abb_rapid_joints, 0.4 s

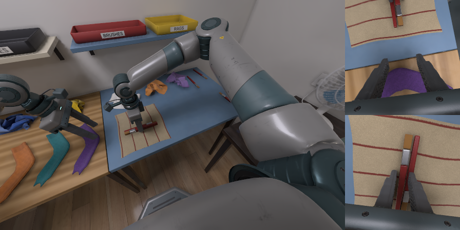R joints 102 15 -111 109 96 -70 1, 514 -6 25, 0 -1 -100, 100 1 0, 24. L joints 85 54 -80 120 98 -78 -24, 519 184 100, 0 -34 -94, -100 0 0, 59. Torso joints 588. Base. Head -23 49. Camera 127 -28 530, 60 -25 -76, -38 -92 0
T_ROB_R: MoveAbsJ [102.4,15.0,-111.4,109.5,95.6,-69.6,0.8], vmax, fine, tool0;
T_ROB_R: g_MoveTo 24.4;
T_ROB_L: MoveAbsJ [84.9,53.5,-79.6,120.1,98.3,-78.4,-24.1], vmax, fine, tool0;
T_ROB_L: g_MoveTo 58.9;
Set_torso [588.5];
Set_base [0.0,0.0,0.0];
Set_head [-22.6,49.2];

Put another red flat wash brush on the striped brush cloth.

T_ROB_R: MoveAbsJ [105.8,17.4,-109.5,111.2,98.7,-71.4,0.0], vmax, fine, tool0;
T_ROB_R: g_MoveTo 29.4;
T_ROB_L: MoveAbsJ [84.9,53.5,-79.6,120.1,98.3,-78.5,-24.0], vmax, fine, tool0;
